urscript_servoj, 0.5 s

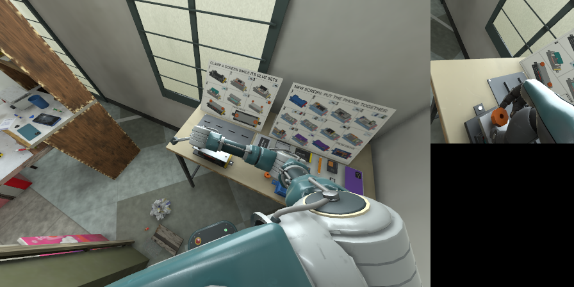R joints 31 29 -54 104 9 -81 63, 531 -71 63, 0 -1 -100, 99 -15 0, 22, tips 14 20 124, 15 73 125, 6 42 70, -10 40 61, -21 39 55. Torso joints 837. Base. Head -18 57. Camera 119 -25 691, 51 -17 -84, -32 -95 0
servoj([0.5426, 0.5141, -0.9500, 1.8137, 0.1562, -1.4150, 1.1043])
rq_move(196)
set_thumb([0.014, 0.020, 0.124])
set_index([0.015, 0.073, 0.125])
set_middle([0.006, 0.042, 0.070])
set_ring([-0.010, 0.040, 0.061])
set_little([-0.021, 0.039, 0.055])
set_torso([0.837])
set_base([0.000, 0.000, 0.0000])
set_head([-0.3211, 0.9998])

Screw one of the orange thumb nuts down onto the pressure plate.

servoj([0.4744, 0.5653, -0.9730, 1.9572, 0.1123, -1.4758, 1.1624])
rq_move(195)
set_middle([0.006, 0.043, 0.073])
set_ring([-0.010, 0.040, 0.064])
set_little([-0.021, 0.039, 0.059])
set_torso([0.838])
set_base([0.000, 0.000, -0.0009])
